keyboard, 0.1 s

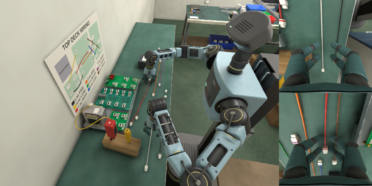R 73 802 879, 0 100 0, -98 0 21, 18, tips 19 -17 131, 19 17 131, -19 17 131, -19 -17 131. L 75 742 413, 0 100 0, 98 0 -19, 26, tips 19 21 131, 19 -21 131, -19 -21 131, -19 21 131. Base. Camera 822, 0 73 68, 100 0 0

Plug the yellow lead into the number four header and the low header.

R> f2 L> x1
